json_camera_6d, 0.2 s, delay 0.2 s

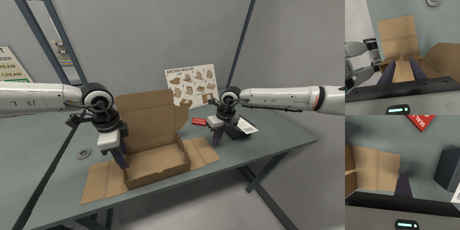R 212 141 572, 0 81 59, 95 -17 24, 0. L -184 165 436, 0 80 60, -30 -57 77, 50. Base. Camera 1275, 0 -81 -59
{"right": {"position": [0.212, 0.141, 0.572], "rotation": [-0.298, -0.564, 0.770, 0.955, -0.173, 0.243], "gripper": 0.000}, "left": {"position": [-0.184, 0.165, 0.436], "rotation": [-0.955, 0.179, -0.237, -0.296, -0.570, 0.766], "gripper": 0.050}, "base": [0.000, 0.000, 0.000]}

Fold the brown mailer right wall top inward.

{"right": {"position": [0.209, 0.149, 0.582], "rotation": [-0.306, -0.563, 0.768, 0.952, -0.178, 0.249], "gripper": 0.001}, "left": {"position": [-0.185, 0.173, 0.441], "rotation": [-0.955, 0.177, -0.238, -0.297, -0.562, 0.772], "gripper": 0.051}, "base": [0.000, 0.000, 0.000]}
